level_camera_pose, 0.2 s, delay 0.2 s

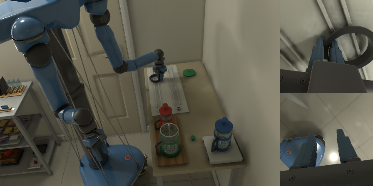R -293 920 687, 19 96 -22, -48 -10 -87, 39. L 26 1110 1502, 0 100 0, -83 0 55, 14. Base. Camera 1136, -8 63 77, 99 12 0
R427730422519596478452490413039 L506777625500600500417500555014 B500500500

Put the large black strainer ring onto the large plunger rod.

L506776625500600500417500555007
